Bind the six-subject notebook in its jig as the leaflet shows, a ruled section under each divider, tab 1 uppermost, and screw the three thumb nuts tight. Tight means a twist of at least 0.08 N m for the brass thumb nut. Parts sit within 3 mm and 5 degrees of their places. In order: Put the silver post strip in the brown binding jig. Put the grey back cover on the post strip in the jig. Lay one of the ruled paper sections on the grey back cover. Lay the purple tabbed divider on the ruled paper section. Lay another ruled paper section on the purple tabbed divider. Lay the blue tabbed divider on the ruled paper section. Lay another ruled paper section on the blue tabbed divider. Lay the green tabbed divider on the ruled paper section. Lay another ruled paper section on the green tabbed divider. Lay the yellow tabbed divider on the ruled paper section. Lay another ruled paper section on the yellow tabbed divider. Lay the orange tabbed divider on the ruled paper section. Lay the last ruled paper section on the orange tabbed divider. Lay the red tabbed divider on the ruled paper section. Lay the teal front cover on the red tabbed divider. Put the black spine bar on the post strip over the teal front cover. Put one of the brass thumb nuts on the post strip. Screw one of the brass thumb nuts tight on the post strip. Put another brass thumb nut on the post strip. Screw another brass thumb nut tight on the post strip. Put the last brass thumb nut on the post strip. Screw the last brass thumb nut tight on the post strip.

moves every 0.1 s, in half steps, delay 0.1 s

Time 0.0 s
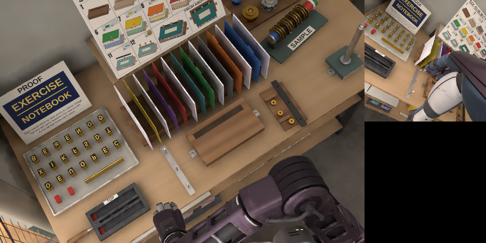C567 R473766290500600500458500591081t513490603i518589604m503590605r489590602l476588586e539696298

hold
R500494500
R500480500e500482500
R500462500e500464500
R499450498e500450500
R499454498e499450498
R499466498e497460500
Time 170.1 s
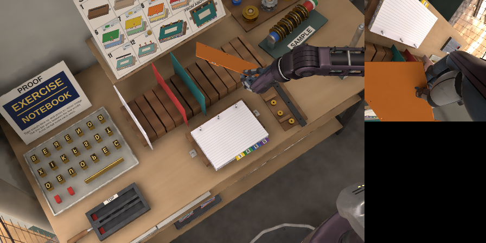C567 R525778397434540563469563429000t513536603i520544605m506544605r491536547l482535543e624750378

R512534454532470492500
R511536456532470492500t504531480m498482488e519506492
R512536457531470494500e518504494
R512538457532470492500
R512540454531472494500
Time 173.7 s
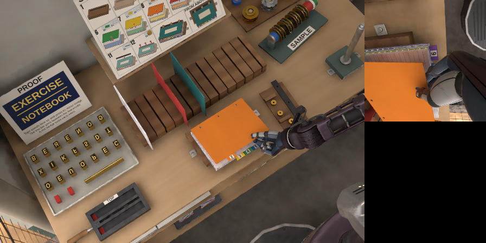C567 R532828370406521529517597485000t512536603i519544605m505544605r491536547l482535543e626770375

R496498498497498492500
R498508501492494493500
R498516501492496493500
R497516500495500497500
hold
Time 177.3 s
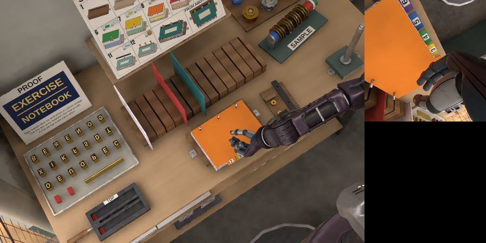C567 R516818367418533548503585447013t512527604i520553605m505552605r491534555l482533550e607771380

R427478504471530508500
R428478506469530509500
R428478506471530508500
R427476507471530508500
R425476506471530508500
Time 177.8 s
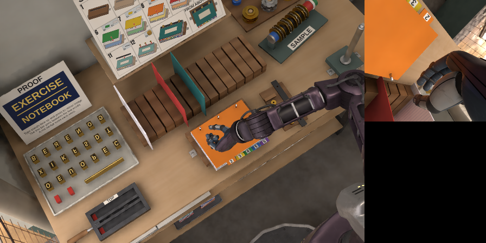C567 R499814369430541558482569430013t512527604i520553605m505552605r491534555l482533550e592773380

R425476506469532509500
R425478506469532509500
R427476507471530508500
R427476507471530508500
R429476508471530508500
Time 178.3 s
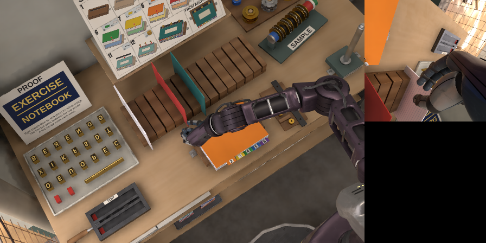C567 R482809372442552563459548422013t512527604i520553605m505552605r491534555l482533550e577774377

R428476506471532508500
R427476507472532510500
R427478507472532510500
R427480507472530510500
R428482509471530508500
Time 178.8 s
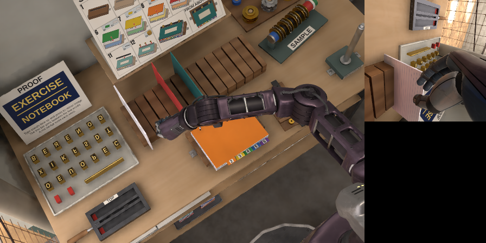C567 R463804374456566561436524427013t512527604i520553605m505552605r491534555l482533550e562774370

R428486509471530508500
R428494509472530510500
R432508508473528508500
R453532505482520506500e450490456
R474552500492512503500e470496472
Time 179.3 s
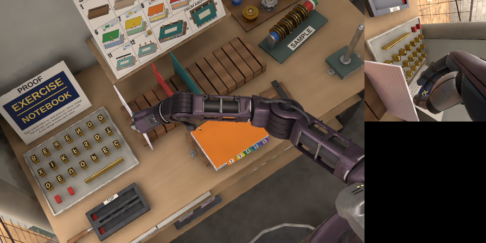C567 R447802377465577553419503442013t512527604i520553605m505552605r491534555l482533550e545771359

R493560501e487504487
R500554500e494512489
R500534500500500500500e497508490
hold
hold
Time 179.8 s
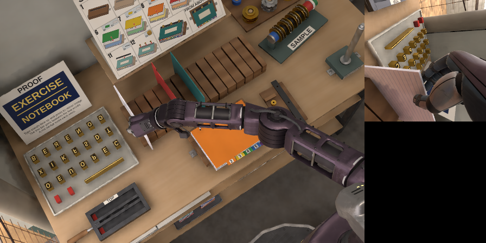C567 R444814377467579552416500446013t512527604i520553605m505552605r491534555l482533550e541771355

hold
hold
hold
R503498498
hold
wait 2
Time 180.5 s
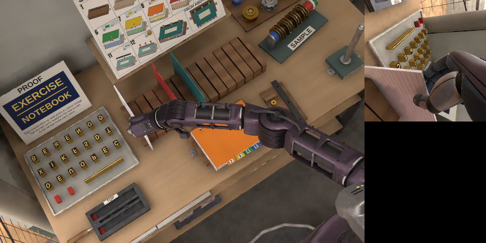C567 R444814377467579552416500446013t512527604i520553605m505552605r491534555l482533550e541771355

hold
Rt500503500i500495500m500495500
hold
Rt500503501i500495500m500495500
Rt500503501i500495500m500495500
Rt500504500i500495500m500495500
Rt500506500i500495500m500495500
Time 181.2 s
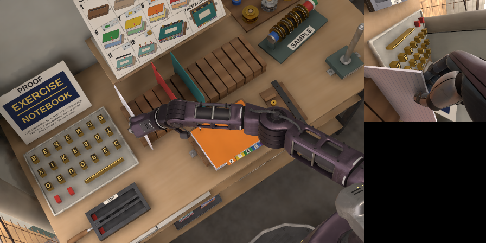C567 R444814377467579552416500446004t512530605i520547606m505547605r491534555l482533550e541771355

Rt500503499i500498499m500499499
Rt502517493i498493496m499493495r500500499l501500499
Rt504530484i496486493m499487491r500500497l501500498
Rt506537477i495482490m498483489
Rt506535478m499483489l501500498
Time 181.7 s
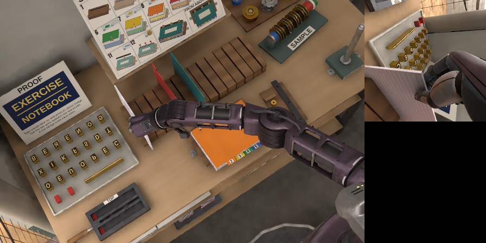C567 R444814377467579552416500446000t512533604i520544605m504544605r491534554l482533549e541771355

Ri494482490r500500498l501500498
R500496497r500500498
R500494497r500500498l500500498
R500488497e504486505
R500480497r500500498l500500498e503480508
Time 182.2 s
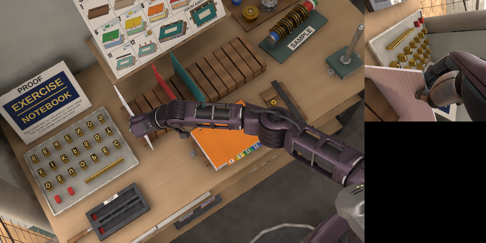C567 R444814377467579552416500446000t513534604i520544605m505544605r492534551l482533546e541771355

R502458499e506472513
R502436499e505464516
R502406499r500501498l500501499
R502390496
R502378496
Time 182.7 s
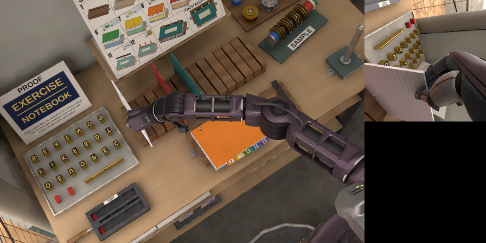C567 R444801377467579552416500446000t513534604i520544605m505544605r492534549l482534544e542764358

R500376497
R500376497
R502384496503498500500
R521414494512492498500
R542448495522484495500e544470536
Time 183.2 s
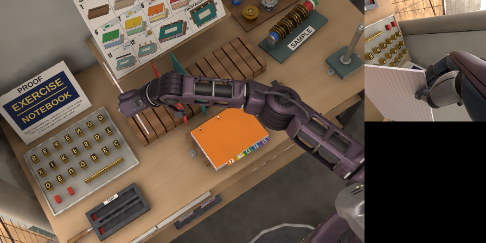C567 R444773377467579552416501445000t513534604i520544605m505544605r492534548l482534544e542749359

R562480494531478494500e561482554
R569498494533476494500
R569510491533474494500
R567510491533474494500e563510544
R567512491535474493500
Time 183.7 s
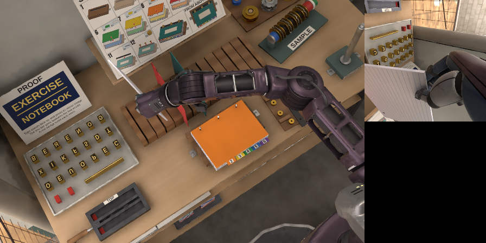C567 R458769376459566563428519434000t513534604i520544605m505544605r492534548l482534544e554745369

R568512492535474493500
R569516491535474493500
R571518492534476491500
R568520492534476491500
R568522492535474493500
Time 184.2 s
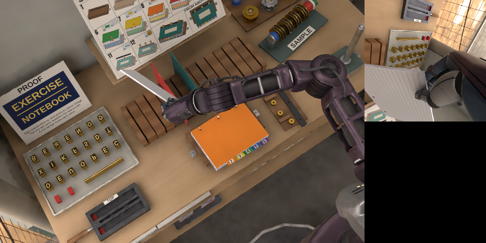C567 R472771375450551570442539429000t513534604i520544605m505544605r492534548l482534544e569746377

R568524492533474494500
R569526494533474494500
R566526493533474494500
R566528493535474493500
R566530493535476493500
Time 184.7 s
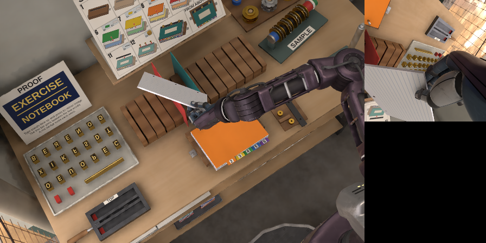C567 R489777374436533569461563433000t513534604i520544605m505544605r492534548l482534544e584748382

R569532494535476493500
R566532493535476493500
R566534493535474493500
R567536495534474491500
R567538495532474492500
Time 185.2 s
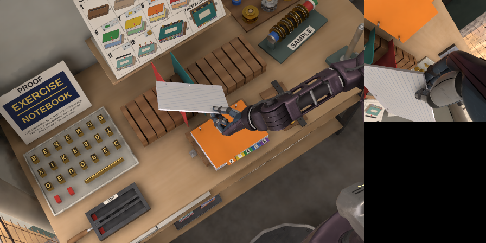C567 R503784373425520564475581446000t513534604i520544605m505544605r492534548l482534544e599751383

R567538495533476494500
R566542496533476494500
R566548496533476494500
R566556496533476494500
R560568496531478494500
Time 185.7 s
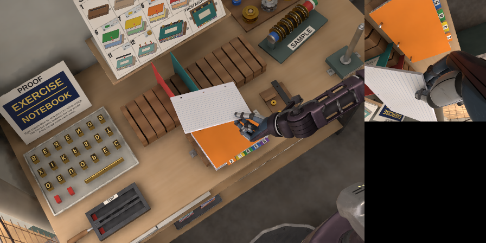C567 R518793372414509551489593466000t513534604i520544605m505544605r492534548l482534544e616755381

R550578496526480494500
R540584496522484495500
R534584498519486498500
R532582498518488496500
R529576498516490498500
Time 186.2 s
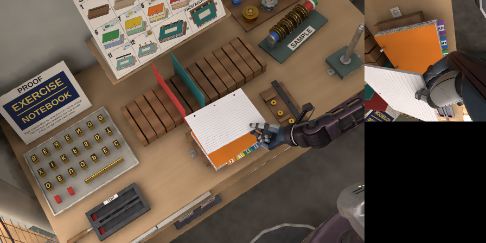C567 R531813371407502537497599486000t513534604i520544605m505544605r492534548l482534544e628763376

R520562497510492497500
R510544497
R502522499
R499508498
R499500498501500502500
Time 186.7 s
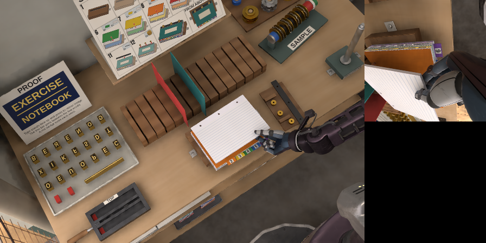C567 R534824371406502533499600492000t513533604i520544605m505544605r492534548l482534544e630769374

Ri495481490r500501499l500501499
hold
hold
hold
hold
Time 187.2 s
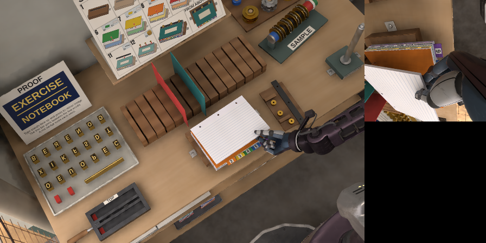C567 R534824371406501533499600493000t512534604i519544605m505544604r492535547l482535543e630769374

R497498500
hold
hold
hold
R499514498502502506500
R498526497502502512500
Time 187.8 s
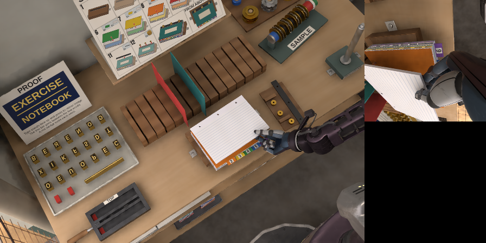C567 R534824371406501533499600493000t512534604i519544605m505544604r492535547l482535543e630769374

R499530496502502512500
R500522497e499512498
R502512499501494502500
R499506498500490500500
R499502498500502500500
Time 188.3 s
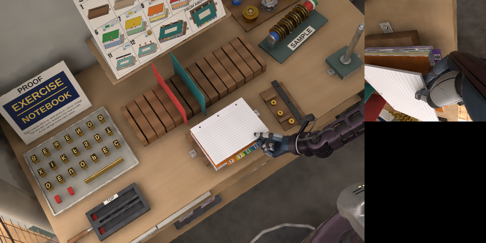C567 R534829371405496532493600493000t512533604i519544605m505544604r492535547l482535543e629773373

R498500497500516497500
R498498497499512496500
R497494500497500492500
R498492501492492493500
R497490500492494493500t505534479m498483490r500501500
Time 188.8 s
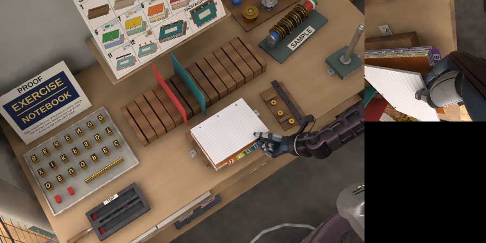C567 R534829371407499536496600492000t512533604i519544605m505544604r492535547l482535543e628773374

R499494498495498497500
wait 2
R499498498
hold
Rt502519492i498490496m499491496
R499498498t500501500i500499500m500499500
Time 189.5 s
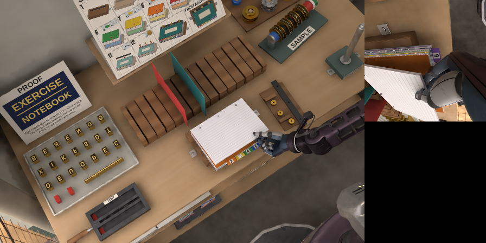C567 R534828371406503534499599489000t512533604i519544605m506544605r492536547l482535543e628771374

R499496498t500498500i500502500m500502500
R499494498t500497500i500504500m500504500
R499494498t500495499i500507499m500507499r500500501l500500501
R500494497i500508500m500507500r500499504l500498504
R505496491i501506500m500504500r500499503l500499503
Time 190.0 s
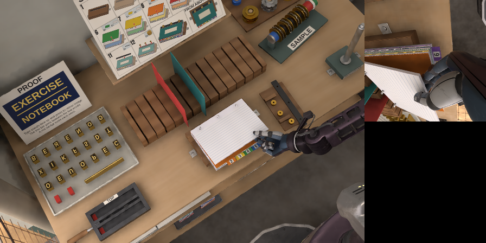C567 R534827371406502534499599489006t512529604i519548605m506548605r492536547l482535543e628770374

R515502480i501502500r500498505l501498503
R523502471i501499500r500500503l501499504
R526498469m499499500r499501503
R523486474t500500501r500500502
R513468482
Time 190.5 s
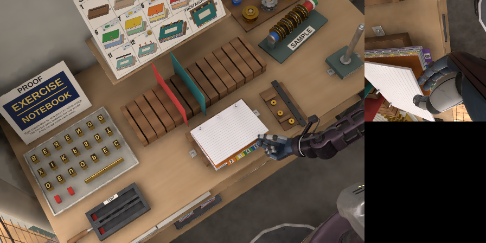C567 R537827368406503534499599489014t512526604i520554605m506553605r492534553l482532548e631771373

R496460495496504501500l500500501
R475466507484512502500r500499501
R458476515474520506500
R449480520467524506500
R445478521467526506500
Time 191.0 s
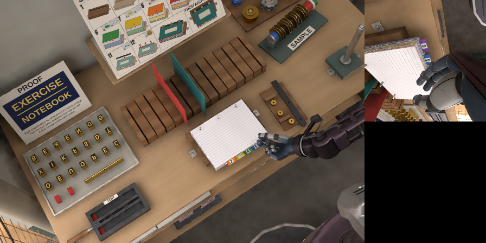C567 R536821367408504540496598480014t512526605i520552605m505552605r492534555l482532550e631768374

R445476521467526506500
R445476521467526506500
R446478522464526506500
R446478522464526506500
R446478522465526507500
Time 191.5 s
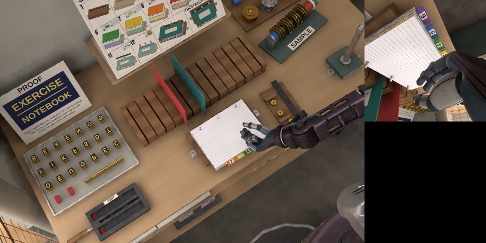C567 R525816372417512554486590459014t512526605i520552605m505552605r492534555l482532550e620768378

R446476522467526506500
R446476522467526506500
R446474522467526506500
R446476522465526507500
R446476522465526507500
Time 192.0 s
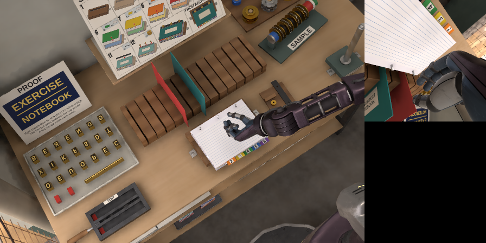C567 R512811379430527566469572438014t512526605i520552605m505552605r492534555l482532550e609766381

R446476522464526506500
R446476522465526505500
R446474522467526506500
R448476521467526506500
R447476524465526507500
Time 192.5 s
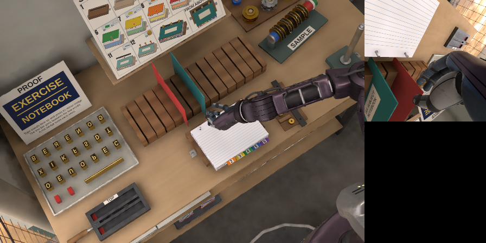C567 R499806385443543570452551429014t512526605i520552605m505552605r492534555l482532550e598764382

R447476524465526507500
R447476524465526507500
R446478522467526506500e452492495
R447484524467526506500e448494493
R447490524467526506500e451498490
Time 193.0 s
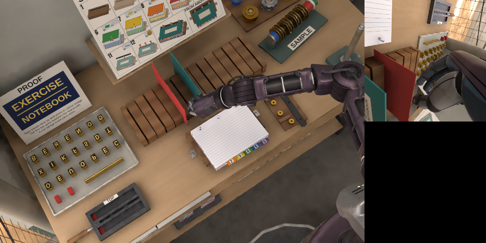C567 R487802391455560566434527430014t512526605i520552605m505552605r492534555l482532550e587763381

R447494524467526506500
R447500524467526506500
R447508524468526508500
R459526520474522506500
R475544510485514504500
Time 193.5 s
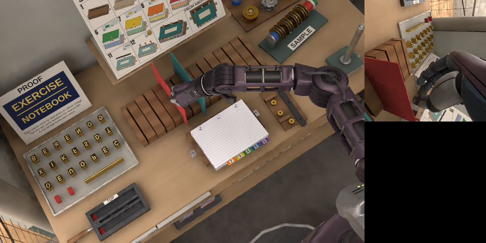C567 R475802397465575555420506441014t512526605i520552605m505552605r492534555l482532550e574764378

R490558503494506502500
R497560500
R500546497500500500500
hold
hold
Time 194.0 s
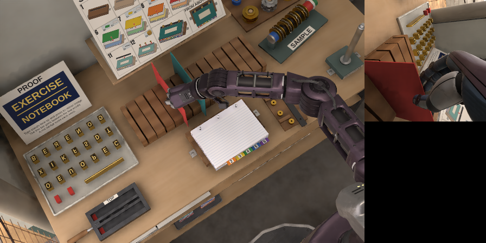C567 R472812399467579552416500446014t512526605i520552605m505552605r492534555l482532550e569771375

R500500497
hold
Rt500506500i500495500m500496500
hold
Rt500506500i500495500m500495500
Rt500506500i500494500m500495500
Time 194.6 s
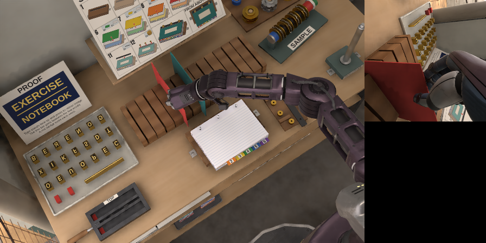C567 R472814398467579552416500446007t512530605i520549606m505549605r492534555l482532550e569771375

Rt500506500i500494500m500495500
Rm500495500
Rt501509496i498496498m500497498
Rt503524488i496490495m500491494r500500498l500501498
Rt506536478i495484491m499486490l501500498
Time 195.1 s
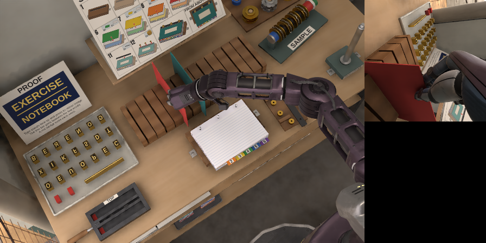C567 R472814398467579552416500446000t512534606i521544606m505544606r492534555l482532550e569771375

Rt506536476i496481490m498484489r500500497l501500498
Ri496480490m497483489l501500498
Rt506535477i495481490r500500498
R502498496r500500498l500500498
Rr500500498l500500498
R502498496
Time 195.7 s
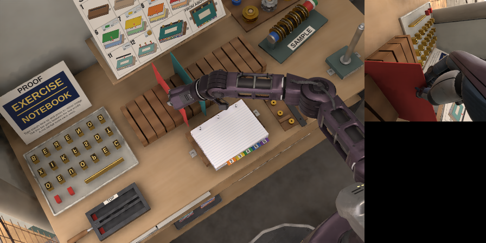C567 R472814398467579552416500446000t512536604i520544606m506544604r492533551l483533546e569771375

Rr500500498l500500498
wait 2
R500496497r500501499l500501499
R500494497
R500490497
R499482496
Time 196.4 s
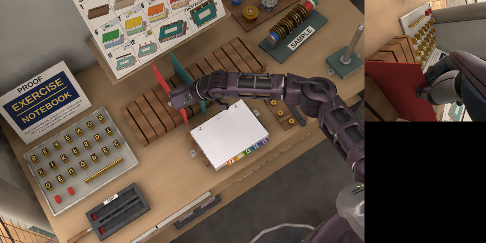C567 R472814398467579552416500446000t512536604i520544606m506544604r492534549l482533544e570771375

R499458496r499501499l500501499
R500432497
R499402498e504446512
R500386497e502438512
R500374497e499432508
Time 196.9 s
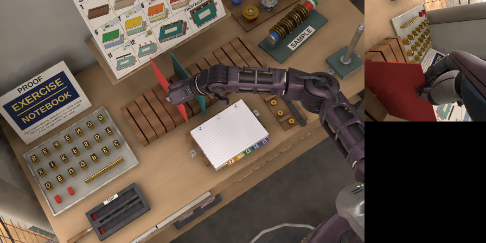C567 R472803398467579552416500446000t512536604i520544606m506544604r491535547l482535543e570766376

R500374497e495434504
R502380496502498499500e494438502
R507394492506496498500e497444500
R520426487515486496500e517460505
R535460480523478494500
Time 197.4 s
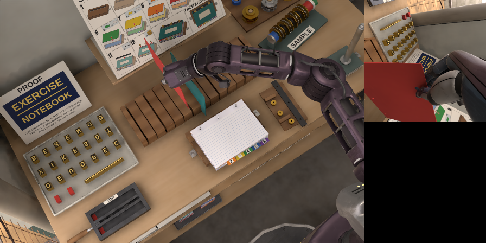C567 R473775398467578552417501445000t512536604i520544605m506544605r491535547l482535543e570751378

R544486475531472494500
R547498473532470492500
R546504474532470492500
R546506474532470492500
R547508475532470492500
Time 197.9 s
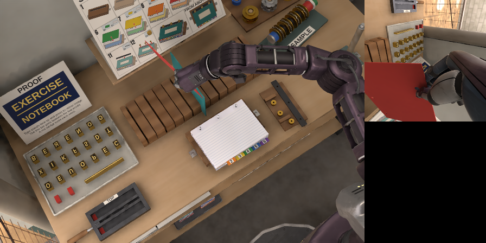C567 R482770393458567561430519431000t512536604i520544605m506545605r491535547l482535543e579748380

R547512475532470492500
R547514475529470492500
R546516474529470492500
R547518475531472491500
R547522475532472492500
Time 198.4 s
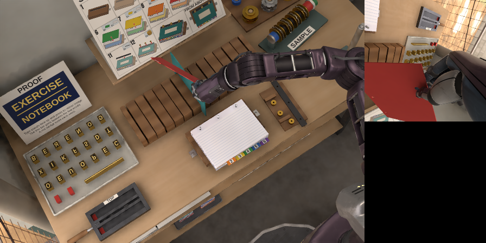C567 R492772389448555565448539424000t512536604i520544605m506545605r491535547l482535543e590748382

R547524475532470492500
R547526475532470492500
R545528477532470492500e547498498
R545530477531472491500e544502498
R545530477529470492500e546508497
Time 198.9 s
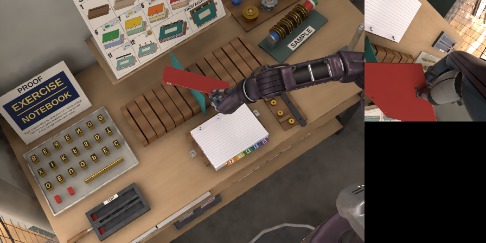C567 R503778383434540563471564429000t512536604i520544605m506545605r491535547l482535543e601750383

R545530477529470492500e545510495
R545534477532470492500
R545536477532472492500
R547538478532472492500
R547542478532470492500
